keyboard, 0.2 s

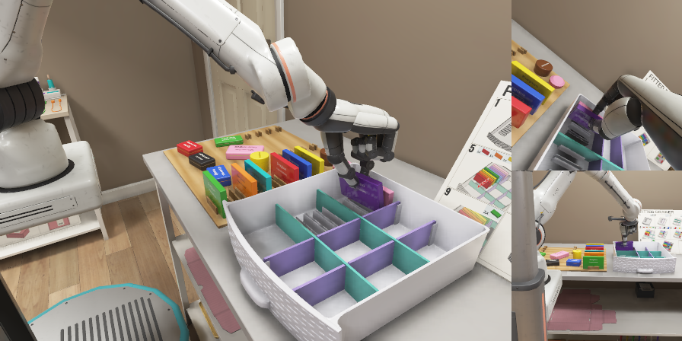R 188 311 572, 23 97 6, 84 -23 49, 0, tips 22 52 176, 22 82 178, 9 64 89, -14 61 79, -31 59 72. Base. Camera 406, -2 45 89, 100 5 0

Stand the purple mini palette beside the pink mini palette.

> a4 f2 s2
